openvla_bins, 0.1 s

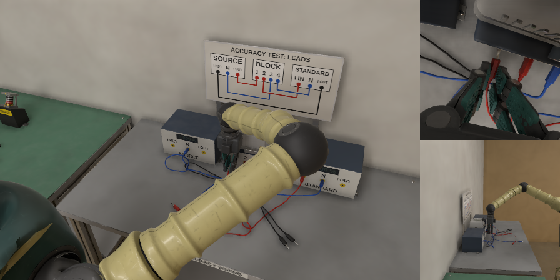R 76 95 1345, 3 79 61, 93 21 -31, 11. Base. Camera 975, -4 -79 -61

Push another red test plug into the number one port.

128 128 130 128 128 128 0 128 128 128
